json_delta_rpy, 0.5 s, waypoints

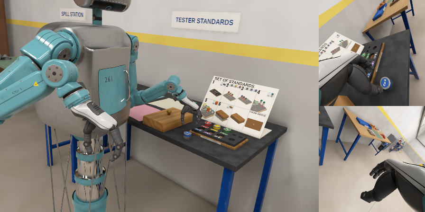R 330 -381 227, 0 0 -100, 99 10 0, 56, tips 15 11 125, 21 82 125, 4 82 125. L 383 318 92, 1 0 -100, -87 -49 -1, 56, tips 15 -11 125, 21 -83 125, 4 -82 126. Base. Camera 672 -874 548, -35 89 -30, 92 39 8

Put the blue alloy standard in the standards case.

{"right": {"position": {"x": -0.3, "y": 0.2, "z": -0.3}, "rotation": {"roll": 0.2, "pitch": -0.2, "yaw": -0.1}, "grip": 0.59, "thumb": {"thumb_x": -0.3, "thumb_y": -0.9, "thumb_z": -0.2}, "index": {"index_x": 0.0, "index_y": 0.3, "index_z": 0.0}, "middle": {"middle_x": 0.3, "middle_y": -0.1, "middle_z": 0.0}}, "left": {"position": {"x": -4.1, "y": -5.9, "z": -61.1}, "rotation": {"roll": 0.0, "pitch": 0.2, "yaw": -0.1}, "thumb": {"thumb_x": 0.1, "thumb_y": 0.3, "thumb_z": 0.0}, "index": {"index_x": 0.0, "index_y": -0.5, "index_z": 0.0}, "middle": {"middle_x": 0.0, "middle_y": -0.2, "middle_z": 0.0}}, "base": {"forward": 0.2, "left": 0.6, "turn_left": 0.0}}
